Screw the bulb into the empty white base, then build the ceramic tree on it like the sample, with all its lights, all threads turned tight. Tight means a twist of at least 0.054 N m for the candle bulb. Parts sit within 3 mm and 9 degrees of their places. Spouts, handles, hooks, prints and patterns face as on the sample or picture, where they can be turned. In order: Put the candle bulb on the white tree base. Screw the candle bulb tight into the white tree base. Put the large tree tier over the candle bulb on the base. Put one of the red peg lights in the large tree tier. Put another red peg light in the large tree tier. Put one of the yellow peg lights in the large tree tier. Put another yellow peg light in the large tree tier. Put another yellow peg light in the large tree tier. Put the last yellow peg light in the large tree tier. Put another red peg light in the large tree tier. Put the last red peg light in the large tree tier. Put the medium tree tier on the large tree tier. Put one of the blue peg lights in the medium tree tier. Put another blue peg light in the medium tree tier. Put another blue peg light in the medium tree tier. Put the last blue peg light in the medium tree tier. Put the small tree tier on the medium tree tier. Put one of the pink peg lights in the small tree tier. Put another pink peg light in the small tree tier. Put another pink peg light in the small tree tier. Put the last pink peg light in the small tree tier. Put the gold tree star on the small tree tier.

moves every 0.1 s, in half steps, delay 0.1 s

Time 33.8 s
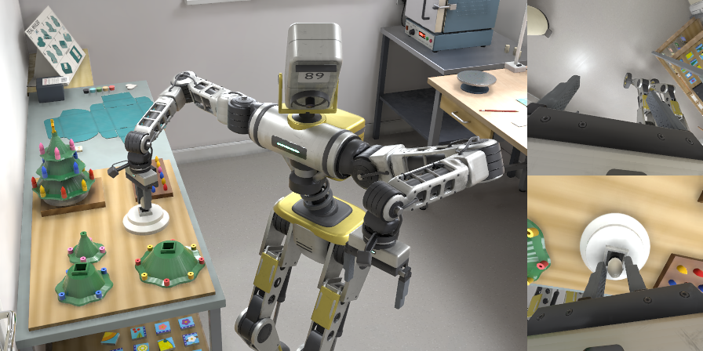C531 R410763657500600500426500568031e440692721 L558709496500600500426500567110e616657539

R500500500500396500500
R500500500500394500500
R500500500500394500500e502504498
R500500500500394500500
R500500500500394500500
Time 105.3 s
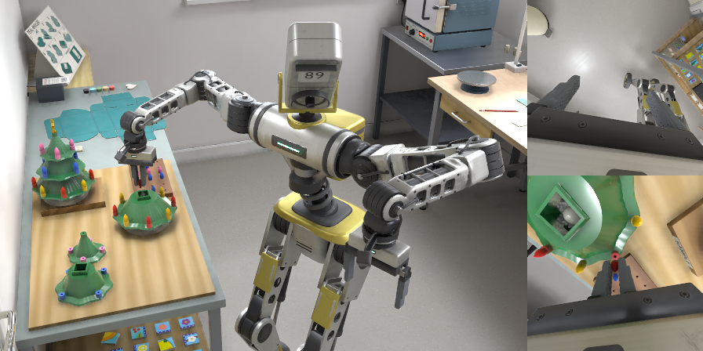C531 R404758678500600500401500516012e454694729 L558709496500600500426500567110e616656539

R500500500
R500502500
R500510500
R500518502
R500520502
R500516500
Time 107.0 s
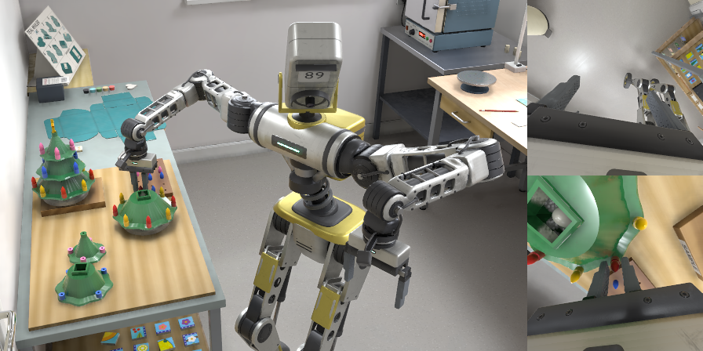C531 R404764678500600500401500516021e453693729 L558709496500600500426500567110e616656539

R498446494500502500500e502506500
R494430470500510500500e483504491
R488430443500522500539e459502477
R481454421500530500500
R476482408500536500500
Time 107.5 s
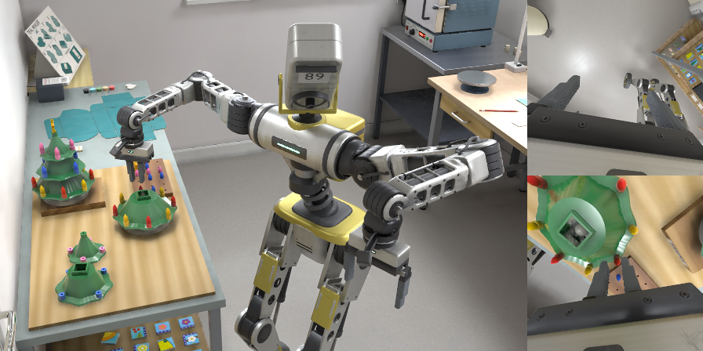C531 R403750672500600500403500525032e449694727 L558708496500600500426500567110e615657539

R477502402500538498500
R477506400500538500500
R477506400500538500500
R477506402500538500500
R477506402500538502500
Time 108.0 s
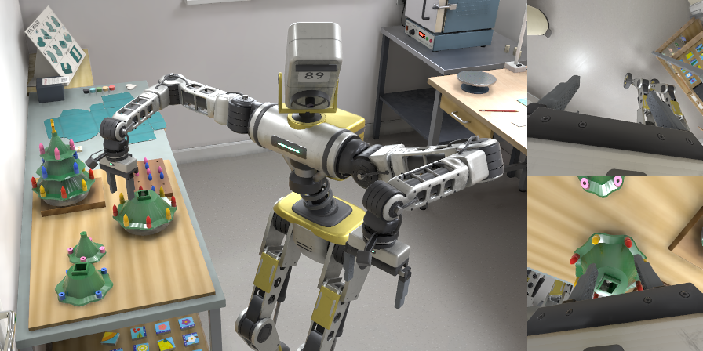C531 R396748645501600500417500556060e429689709 L558709496500600500426500567110e616656539

R477506402500538502500
R477508402498538500500
R477508402498538500500e466488408
R477506402500538502500
R475504400500538502500
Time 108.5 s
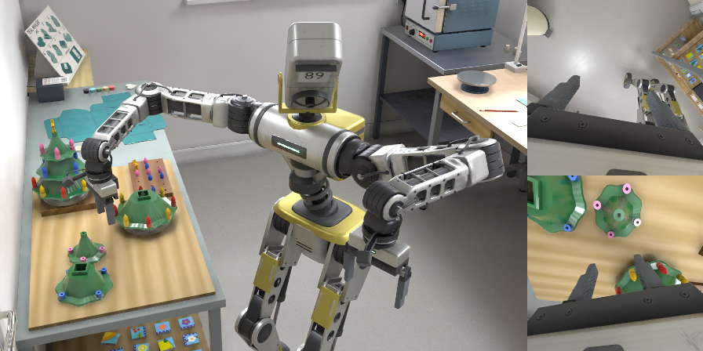C531 R390751619501600500443500582060e416687685 L558708496500600500426500567110e616656539

R477506402500536502500
R477508402500536502500
R477510402498538500500
R478514406498536500500
R481522427500528502500
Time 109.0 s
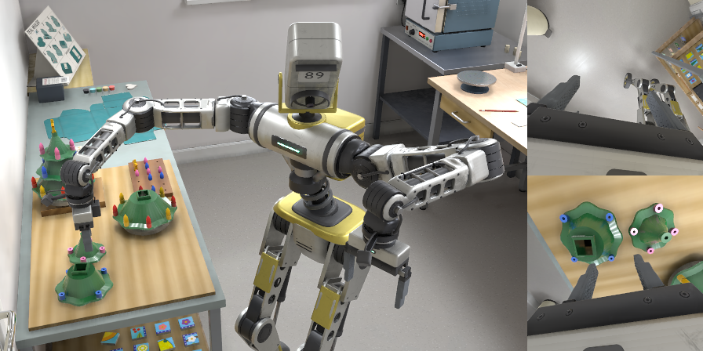C531 R383753591501600500475500597060e413688656 L558709496500600500426500567110e616656539

R487530451500520502500
R492520475
hold
hold
R500500502
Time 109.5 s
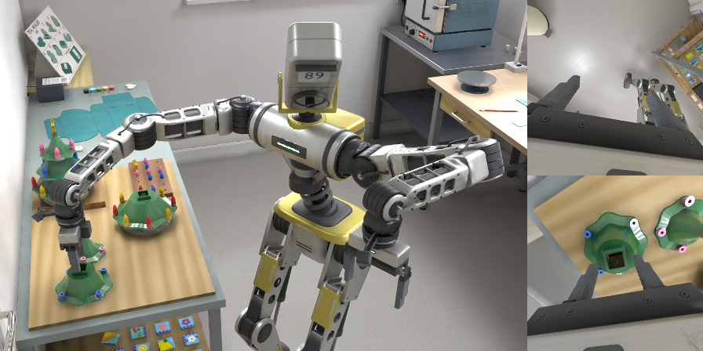C531 R381757579500600500491500600060e417691641 L558709496500600500426500567110e616656539

R500504500
R502516500500502500500
R504530500
R504532500
R500524500
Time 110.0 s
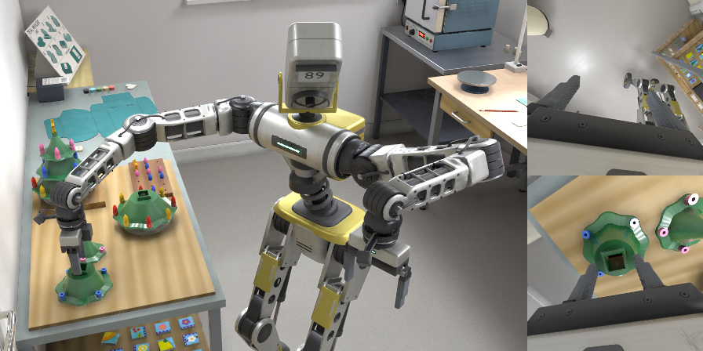C531 R381761579500600500491500600060e417693641 L558709496500600500426500567110e616656539

R500512500
R500504500
hold
R500500500500500500460
R500500500500500500460
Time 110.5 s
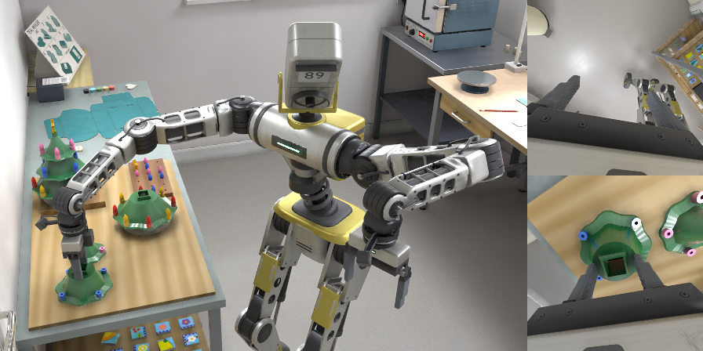C531 R381764579500600500491500600060e417694640 L558709496500600500426500567110e616656539

R500500500500500500460
R500500500500500500490
R500496500500500500490
R500472502500500500490
R502440506
R510418523
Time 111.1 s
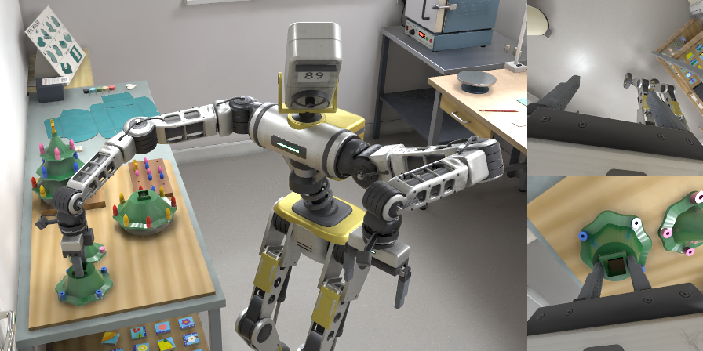C531 R381762580500600500491500600040e417693641 L558709496500600500426500567110e616656539

R517410545500496500500
R525426572500494500500e486456591
R534448589500494500500
R539466599500492498500
R539472603500492498500
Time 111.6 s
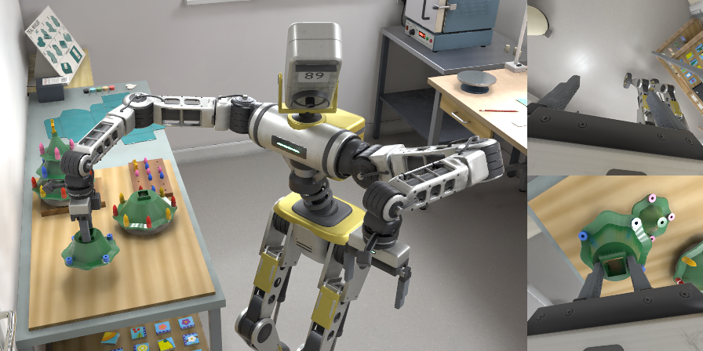C531 R387743594499600500488500599040e413683661 L558709496500600500426500567110e616656539

R541476603500492498500
R541476603500492500500
R539476603500492500500
R539478603500492498500
R539478603502490498500
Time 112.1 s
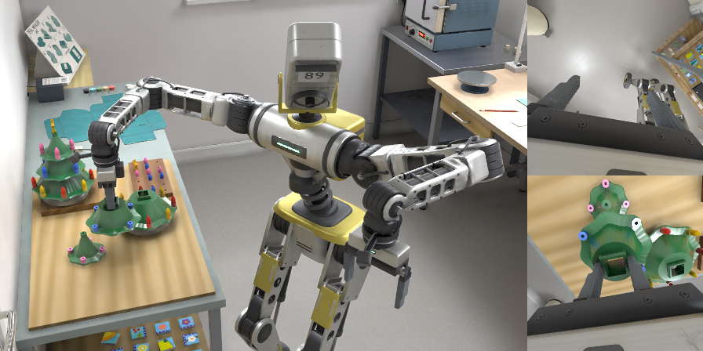C531 R397736622499600500480500598040e419684691 L558709496500600500426500567110e615656539

R539478603502490500500
R541482605500492500500
R539490601500492498500
R531508578e560532558
R519524551502496498500
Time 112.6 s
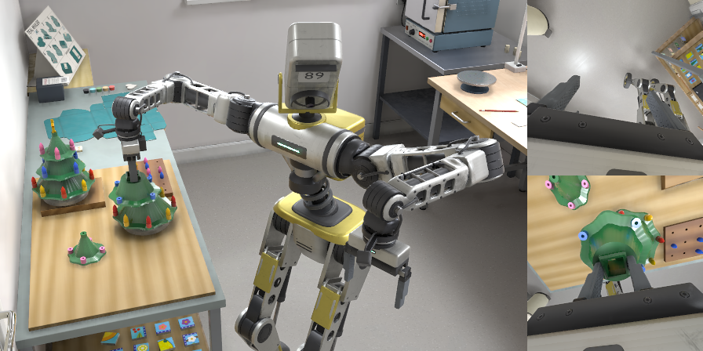C531 R408732650499600500473500596040e435691716 L558708496500600500426500567110e616656539

R508520525
R503508508500498500500
hold
hold
R500508500
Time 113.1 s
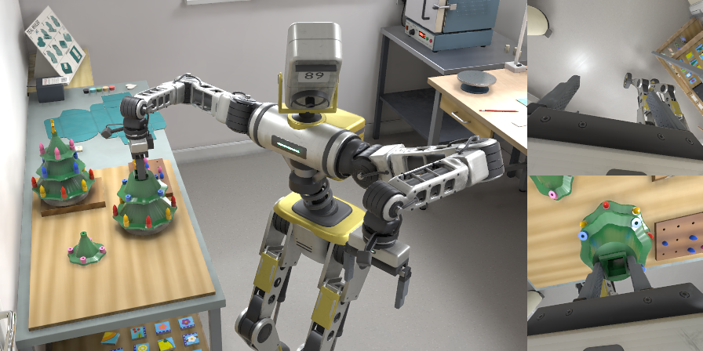C531 R410736657500600500470500596040e441694721 L558709496500600500426500567110e616656539

R500520500
R500524500
R500520500
hold
R500502500
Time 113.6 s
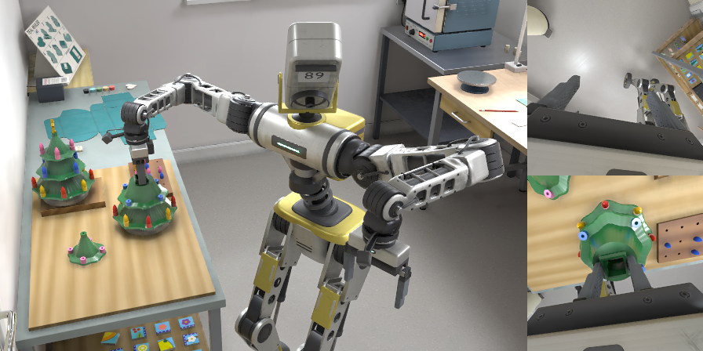C531 R410740657500600500471500596040e441694721 L558708496500600500426500567110e616656539

hold
hold
R500502500500500500510
hold
hold
hold
